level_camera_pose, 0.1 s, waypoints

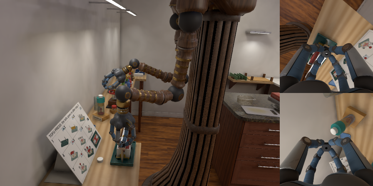R -248 470 1508, -77 62 -14, 39 28 -87, 28, tips 0 -23 178, 24 0 178, 0 25 178, -24 0 178. L -70 615 947, 0 100 0, -31 0 -95, 29, tips 0 25 178, 25 2 177, 1 -23 178, -24 1 178. Base. Camera 1659, 1 33 95, 100 -4 0
R438618627423562486539528413028t500500500i500500500m500500500r500500500 L483654487500600500469500405029t500500500i500500500m500500500r500500500 B500500500

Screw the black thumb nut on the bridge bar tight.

R438618627423562486539528412014t500507497i491501495m500488494r509501496 L483653487500600500447500415014t500494497i492501496m501508496r509499495 B500499499
